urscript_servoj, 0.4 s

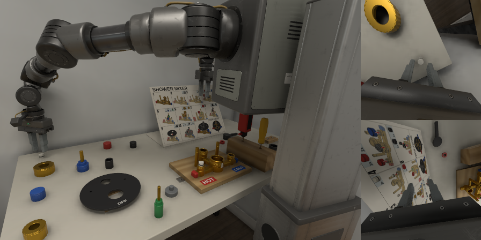R joints 109 -5 -109 84 -72 21 74, 512 24 232, 0 0 -100, -96 -27 0, 37. L joints 83 65 -124 43 -58 26 48, 414 749 43, 0 -1 -100, 47 88 0, 32. Torso joints 792. Base. Camera -404 452 386, 91 -30 -29, -30 -95 4
servoj([1.9058, -0.0956, -1.8996, 1.4613, -1.2480, 0.3690, 1.2930]) # right
rq_move(169) # right
servoj([1.4541, 1.1375, -2.1635, 0.7585, -1.0135, 0.4529, 0.8446]) # left
rq_move(180) # left
set_torso([0.792])
set_base([0.000, 0.000, 0.0000])

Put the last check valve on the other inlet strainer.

servoj([1.9058, -0.0946, -1.8993, 1.4627, -1.2478, 0.3685, 1.2934]) # right
servoj([1.3726, 1.1081, -2.1476, 0.7136, -0.9555, 0.4809, 0.8645]) # left
set_base([0.000, 0.000, 0.0004])
